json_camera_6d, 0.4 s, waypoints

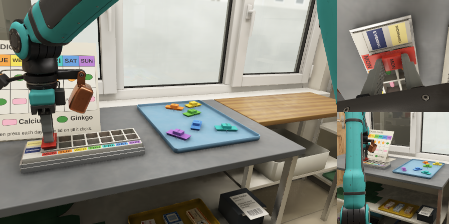R -295 55 596, -5 94 34, -38 -33 86, 29. Camera 331, 5 -94 -34
{"arm": {"position": [-0.295, 0.055, 0.596], "rotation": [-0.924, 0.084, -0.373, -0.379, -0.333, 0.863], "gripper": 0.029}}

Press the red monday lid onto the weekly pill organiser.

{"arm": {"position": [-0.295, 0.070, 0.601], "rotation": [-0.924, 0.084, -0.373, -0.379, -0.333, 0.863], "gripper": 0.020}}
